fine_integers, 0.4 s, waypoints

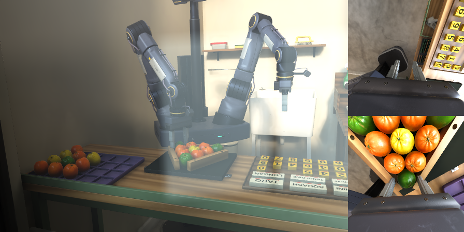R 347 -180 63, 0 0 -100, 46 -89 0, 61. L 375 282 182, 0 0 -100, 88 -47 0, 36. Base. Camera 1615 -421 443, -97 17 -20, 18 98 -5
34713,-18041,6260,-30512,-7442,5,6128,37459,28171,18244,-26929,-16135,52,3617,0,0,0

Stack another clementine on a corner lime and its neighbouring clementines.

35330,-20191,9260,-30483,-7442,27,6127,37438,28121,18268,-26950,-16125,16,3617,-25,-10,-7
